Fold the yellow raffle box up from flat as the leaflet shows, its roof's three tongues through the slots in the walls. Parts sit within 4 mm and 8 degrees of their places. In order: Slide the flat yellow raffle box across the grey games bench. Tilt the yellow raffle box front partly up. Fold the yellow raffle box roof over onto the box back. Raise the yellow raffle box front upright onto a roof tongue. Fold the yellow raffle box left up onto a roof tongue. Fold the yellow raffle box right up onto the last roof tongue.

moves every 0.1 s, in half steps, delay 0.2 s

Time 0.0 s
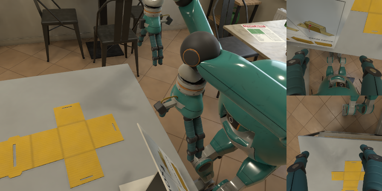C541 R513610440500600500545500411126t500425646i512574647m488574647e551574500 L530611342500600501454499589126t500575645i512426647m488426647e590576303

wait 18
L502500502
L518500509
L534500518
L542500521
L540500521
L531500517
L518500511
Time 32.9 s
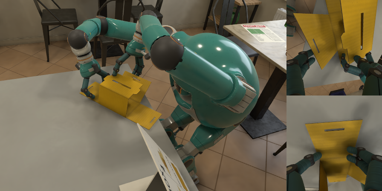C541 R465657431531594485554496584060t500461638i512538638m488538639e456620511 L493641443468591475428459445101t500560646i512442646m488442647e522579384

L503490481509528480500
L500490480508526478500
L498490478508528478500
L498492476507530481500
L498492476503530483500
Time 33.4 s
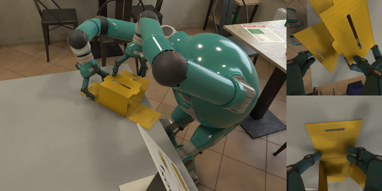C541 R465657431531594485554496584060t500461637i512538638m488538639e456620511 L495638439475596490410473465100t500559646i512442646m488442647e523584371

L496496478500526490500
L497500482499520494500
L498502490500512498500
hold
Li500500501
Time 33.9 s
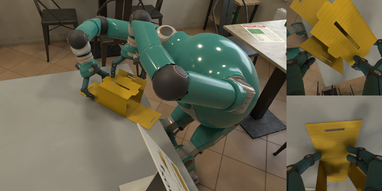C541 R465657431531594485554496584060t500461637i512538638m488538639e456620511 L495636433486599498402485489100t500559646i512442646m488442647e524588363

hold
hold
Li500501500
hold
Ri500496502 L497502496i500502500
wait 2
Li500501500
hold
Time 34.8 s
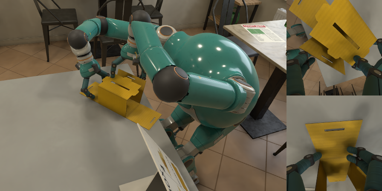C541 R465657431531594485554496584060t500461637i512538638m488538639e456620511 L495636433485599498402485491100t500559646i512442647m488442647e524589363

L498502498500502498500
L497502492501510496500
L498502486501516496500t500501500
L497502484500516498500
L496502489500516498500
L496502490500512498500
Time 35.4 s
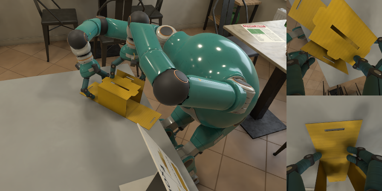C541 R465657431531594485554496584060t500461638i512538639m488538639e456620511 L495637431487599500401487498100t500559646i512442647m488442647e524590361

L497502492500510500500
L497502494500508500500
L497502496500506500500t500499500
L497502496500504500500
L499502496500504500500
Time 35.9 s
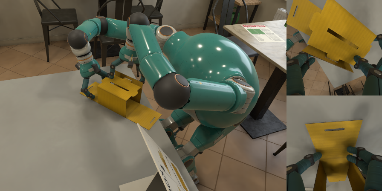C541 R465657431531594485554496584060t500461638i512538639m488538639e456620511 L494637429487599501401487508101t500560646i512442647m488442647e525591359

Ri500497501
L498502498500502498500
Li500500499
hold
Rt500500501
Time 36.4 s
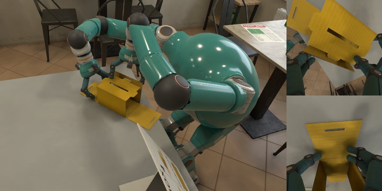C541 R465657431531594485554496584060t500461637i512538638m488538639e456620511 L494637429488599501401488510100t500560645i512442647m488442647e525592358

Li500499500
Lt500499499
hold
L498500500500500500500t500499500
L499500504500490500500
L497500509500480500500
L498502513502478500500i500501501
L498502513502480500500
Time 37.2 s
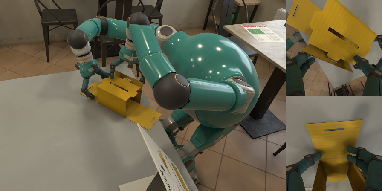C541 R465657431531594485554496584060t500461638i512538638m488538639e456620511 L494637429487599500401487505101t500559645i512441646m488442647e525591359

L501500506500496498500
L502500502500510498500
L502500498500510500500i500501500e505496495
L500502498i500501500
Ri500497502 L498502498500502500500
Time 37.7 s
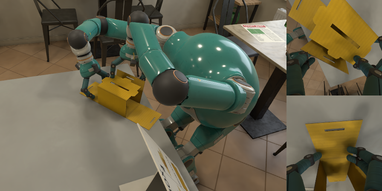C541 R465657431531594485554496584060t500461638i512538638m488538639e456620511 L495636431488599500401488499100t500559645i512442647m488442647e524590361

Lt500500501
hold
hold
hold
hold
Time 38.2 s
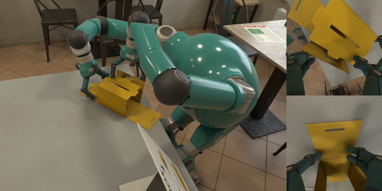C541 R465657431531594485554496584060t500461638i512538639m488538639e456621511 L495636431487599500401487500100t500559646i512442647m488442647e525590361

Rt500499500 L497502494500506498500
L496502490500514498500
L496502490500514500500t500501499i500500499
L499502492500510500500
Ri500498502 L499502494500508500500
L497502496500506500500
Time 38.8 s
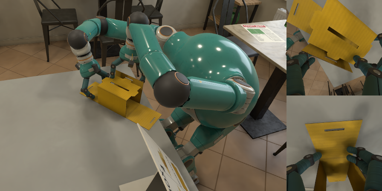C541 R465657431531594485554495584060t500461637i512538638m488538639e456621511 L494637430488599501401488508099t500559646i512442647m488442647e525591360

Rt500500501 L497502496500504500500
L497502496500504500500
hold
Li500499501
hold
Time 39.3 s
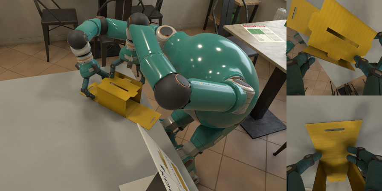C541 R465657431531594485554495584060t500461637i512538639m488538639e456621511 L494637429487599502402487513101t500560645i512442646m488442647e525591358

Lt500499500
Ri500499502
Li500501500
hold
Lt500499501
Li500501500
Ri500499501 L499500504500490498500
L497500509500480498500
L498502513500478500500i500501500
L500502510502480500500
L501500506500496500500i500501500
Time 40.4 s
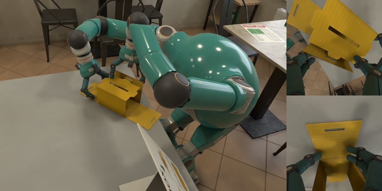C541 R465657430531594485554496584060t500461637i512538638m488538639e456621511 L494637430488599500401488506100t500559646i512441647m488442647e525591360

L502500502500510500500i500501500
R500518500 L502502500500512500500
Ri500499502 L500502498i500501500
Lt500500499
hold
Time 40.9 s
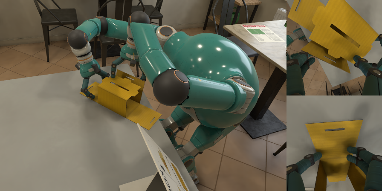C541 R465657430531594485554496584060t500461637i512538638m488538639e456621511 L495637432488599500401488503100t500559646i512442647m488442647e524590361

hold
hold
L498500498500498500500
L498498498
L497498494500504500500i500499500
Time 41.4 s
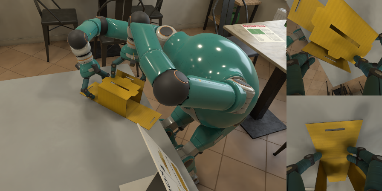C541 R465657430531594485554496584060t500461637i512538638m488538639e456621511 L495637431487599500401487503100t500559645i512443647m488442647e525590361

L496500490500512500500
L496502490500514498500t500499501
L497502492500510498500
L497504494500506500500
L497504494500506500500
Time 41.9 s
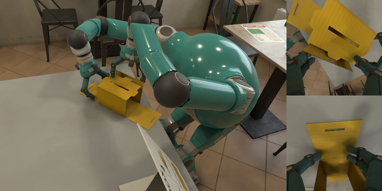C541 R465657430531594485554496584060t500461637i512538638m488538639e456621511 L495636430488599501401487509100t500559645i512442647m488442647e525591360

L497502496500506500500
Ri500498503
L500500498500502498500
Lt500501500
L498502498
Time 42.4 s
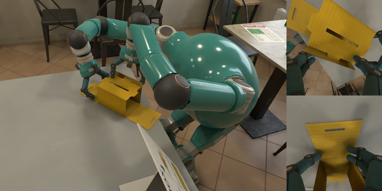C541 R465657430531594485554496584060t500461637i512538638m488538639e456621511 L495636429487599502402487514100t500559646i512442647m488442647e525592359

hold
Ri500499502
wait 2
Rt500500499 L498502498500504500500
Rt500500499 L497502496500508500500t500500499
Rt500501500 L497502496502508500500i500501500
Rt500500501 L499500496500506500500
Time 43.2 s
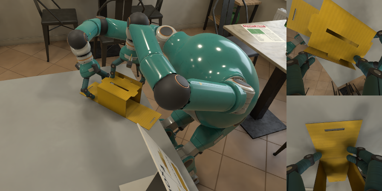C541 R465657431531594485554495584060t500461637i512538639m488538639e456621511 L495636429488599502402488516100t500559646i512442647m488442647e525592358

L499500496500504500500
Rt500500501 L498500498500504500500
L498502498
Lt500500501
hold
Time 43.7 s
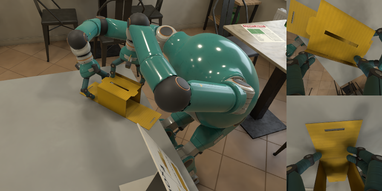C541 R465657431531594485554495584060t500461637i512538639m488538639e456621511 L495636428488599503403487521100t500559645i512442647m488442647e525592357

hold
Li500500501
Ri500500502 Lt500499500
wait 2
L498490502500494498500
L501476504500486500500i500500499
L504462499
L508454488500502498500t500496500i500502499m500504500
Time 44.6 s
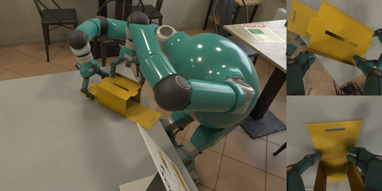C541 R465657430531594485554495584060t500461637i512538639m488538639e456621511 L495635429488599502402488518100t500559646i512442647m488442647e525592358

L520460466500510498500t500488500i500510500m500512500
L533474445500516498500i500512500
L540488436499518496500t500491500i500513499m500512499
L542494436499518496500t500495500i500512493m500512492
L542496436499518496500t500497499i500512487m500512487e547508445
